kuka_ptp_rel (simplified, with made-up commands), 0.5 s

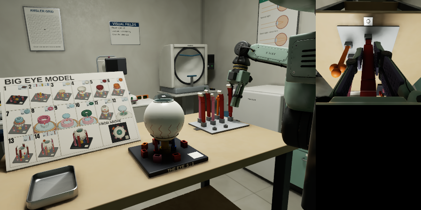R joints 66 104 -77 84 -62 100 104, 724 -151 97, -4 26 -96, -99 -17 0, 21. Torso joints 579. Base. Camera -59 412 282, 95 -25 -20, -26 -96 -4

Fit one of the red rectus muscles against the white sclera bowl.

PTP_REL {A1 1.63, A2 2.28, A3 5.06, A4 7.00, A5 5.00, A6 5.82, A7 -9.96}
GRIP(13.3)
SET_torso({t1 0.8})
